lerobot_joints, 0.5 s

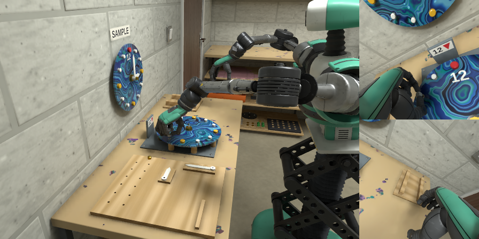R joints 123 66 -100 129 -111 86 -102, 470 -214 155, -1 0 -100, 96 -27 -1, 60, tips 15 9 124, 21 84 126, 4 85 125, -12 85 121, -28 87 109. L joints 119 44 -119 99 63 -65 84, 604 212 52, 0 1 -100, -93 -36 0, 3, tips 18 -34 106, 18 -58 108, 7 -45 63, -10 -43 56, -22 -41 51. Torso joints 216. Base. Camera 349 1050 528, 23 -88 -42, -97 -25 0
{"right_j1.pos": 123.0, "right_j2.pos": 66.1, "right_j3.pos": -100.2, "right_j4.pos": 128.9, "right_j5.pos": -110.8, "right_j6.pos": 85.7, "right_j7.pos": -101.8, "right_grip.pos": 63, "right_thumb_x.pos": 14.9, "right_thumb_y.pos": 9.1, "right_thumb_z.pos": 124.2, "right_index_x.pos": 20.6, "right_index_y.pos": 84.2, "right_index_z.pos": 125.8, "right_middle_x.pos": 3.8, "right_middle_y.pos": 84.6, "right_middle_z.pos": 125.5, "right_ring_x.pos": -12.4, "right_ring_y.pos": 85.1, "right_ring_z.pos": 121.3, "right_little_x.pos": -27.7, "right_little_y.pos": 87.0, "right_little_z.pos": 109.3, "left_j1.pos": 118.7, "left_j2.pos": 44.5, "left_j3.pos": -119.0, "left_j4.pos": 98.9, "left_j5.pos": 63.3, "left_j6.pos": -65.4, "left_j7.pos": 84.0, "left_grip.pos": 3, "left_thumb_x.pos": 18.1, "left_thumb_y.pos": -33.7, "left_thumb_z.pos": 106.1, "left_index_x.pos": 18.5, "left_index_y.pos": -58.2, "left_index_z.pos": 107.7, "left_middle_x.pos": 6.7, "left_middle_y.pos": -45.0, "left_middle_z.pos": 62.8, "left_ring_x.pos": -9.9, "left_ring_y.pos": -43.1, "left_ring_z.pos": 56.0, "left_little_x.pos": -21.8, "left_little_y.pos": -41.5, "left_little_z.pos": 51.3, "t1.pos": 216.0, "forward.pos": 0.0, "left.pos": 0.0, "turn_left.pos": 0.0}

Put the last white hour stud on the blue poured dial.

{"right_j1.pos": 123.0, "right_j2.pos": 66.1, "right_j3.pos": -100.2, "right_j4.pos": 128.9, "right_j5.pos": -110.8, "right_j6.pos": 85.6, "right_j7.pos": -101.8, "right_grip.pos": 62, "right_thumb_x.pos": 14.9, "right_thumb_y.pos": 9.0, "right_thumb_z.pos": 124.3, "right_index_x.pos": 20.5, "right_index_y.pos": 84.0, "right_index_z.pos": 125.8, "right_middle_x.pos": 3.9, "right_middle_y.pos": 84.7, "right_middle_z.pos": 125.5, "right_ring_x.pos": -12.8, "right_ring_y.pos": 85.2, "right_ring_z.pos": 121.7, "right_little_x.pos": -27.0, "right_little_y.pos": 87.3, "right_little_z.pos": 109.4, "left_j1.pos": 118.3, "left_j2.pos": 44.4, "left_j3.pos": -119.0, "left_j4.pos": 98.7, "left_j5.pos": 63.0, "left_j6.pos": -65.1, "left_j7.pos": 84.2, "left_grip.pos": 0, "left_thumb_x.pos": 17.1, "left_thumb_y.pos": -35.6, "left_thumb_z.pos": 105.1, "left_index_x.pos": 18.5, "left_index_y.pos": -55.2, "left_index_z.pos": 106.7, "left_middle_x.pos": 6.7, "left_middle_y.pos": -44.0, "left_middle_z.pos": 65.7, "left_ring_x.pos": -9.8, "left_ring_y.pos": -41.8, "left_ring_z.pos": 59.2, "left_little_x.pos": -21.3, "left_little_y.pos": -40.1, "left_little_z.pos": 54.3, "t1.pos": 216.0, "forward.pos": 0.1, "left.pos": -0.1, "turn_left.pos": 0.0}
